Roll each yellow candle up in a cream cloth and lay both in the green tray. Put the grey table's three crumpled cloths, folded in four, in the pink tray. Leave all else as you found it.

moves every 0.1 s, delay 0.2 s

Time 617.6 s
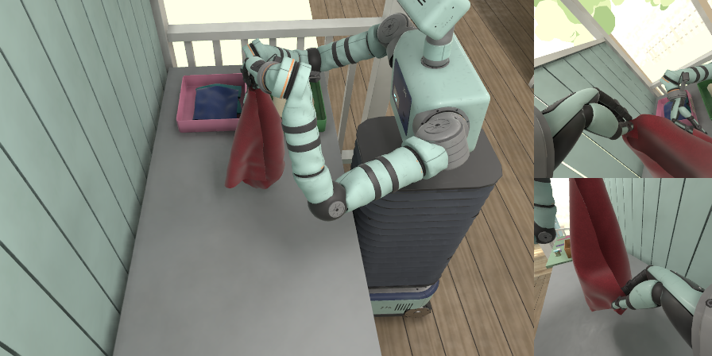C550 R498710483547570446423502436000t512533606i517544606m502543607e541716568 L493656449479590539560543433000t513466603i517455604m504456604e536691389

R502481518509510509500 L504506494503487498500
R501482517508510508500 L503508494502487497500
R501481516508510508500 L503509495502488497500
R501482515509510509500 L503510495502488498500
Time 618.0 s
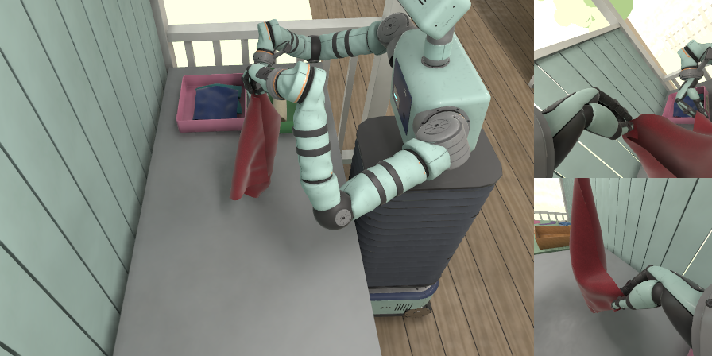C550 R498702492527582450414498449000t512533606i517544606m502543607e541709576 L494659446474589538573544448000t513466603i517455604m504456604e539694385

R501483513509511509500 L503512494502488498500e506511495
R502484512508511509500 L504515494502489498500
R502485511508510508500 L504518494502489498500
R501486510509510508500 L503519494502488498500
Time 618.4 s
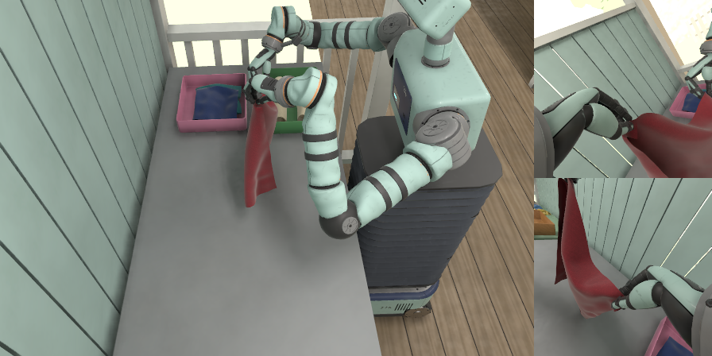C550 R497696498510590457408492462000t512533606i517544606m502543607e541702580 L495664444471589536582543462000t513466603i517455604m504456604e542696382

R501488509509511509500 L503519495502489498500
R501490507509511509500 L503519496502491498500e507515498
R500490505509510508500 L503518496502491498500e507516499
R500491503508510508500 L502518496501492498500
